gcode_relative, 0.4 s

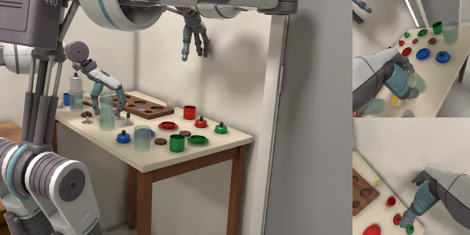R 773 38 282, 0 0 -100, 100 0 0, 119, tips 21 -14 152, 30 130 154, 6 130 155. L 499 248 74, -1 0 -100, -64 77 0, 50, tips 22 -17 153, 34 -88 155, 9 -87 155. Base. Camera -803 -813 581, 82 48 -30, 51 -86 4

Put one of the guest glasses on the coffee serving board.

T2 G91 G1 X4.4 Y2.2 Z53.7 A0.0 B0.0 C0.2 S35.2
